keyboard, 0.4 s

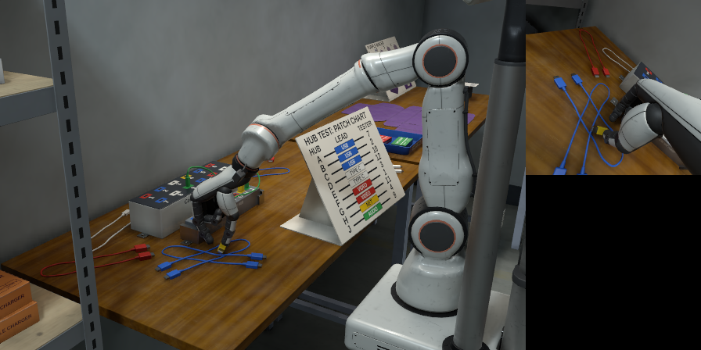R -108 650 1272, 7 100 -3, -92 7 39, 10, tips 21 44 176, 22 88 178, 9 62 106, -14 57 94, -31 55 84. Base. Camera 1560, 0 36 93, 100 -1 0

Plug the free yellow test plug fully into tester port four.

> d8 s1 z4
